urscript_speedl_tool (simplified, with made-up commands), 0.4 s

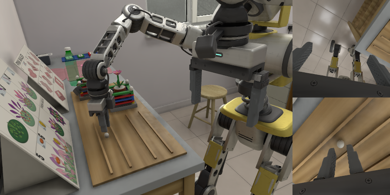R -175 411 640, 1 100 0, 13 -1 99, 23. L 128 203 358, 0 100 0, -62 0 78, 110. Base. Camera 1355, -3 43 90, 100 7 0

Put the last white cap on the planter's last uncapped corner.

right: speedl(in_tool([0.001, -0.001, 0.002, 0.00, 0.00, 0.00]), a=5)
right: rq_move(202)
left: speedl(in_tool([0.000, 0.000, 0.000, 0.00, 0.00, 0.00]), a=5)
left: rq_move(0)
set_base([0.000, 0.000, 0.000])
